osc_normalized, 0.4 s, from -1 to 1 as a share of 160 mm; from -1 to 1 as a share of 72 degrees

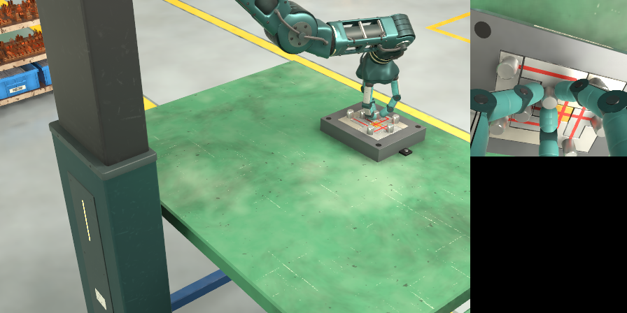R 576 -72 54, 6 -3 -100, -25 -97 2, 15, tips 0 -15 151, 14 8 153, -15 9 152. Base. Camera -535 -999 806, 50 69 -53, 80 -60 -2

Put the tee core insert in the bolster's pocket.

[-0.002, 0.003, 0.062, 0.000, 0.000, 0.000, 0.51, 0.000, -0.064, 0.006, 0.058, 0.033, 0.002, -0.055, 0.030, 0.008, 0.000, 0.000, 0.000]
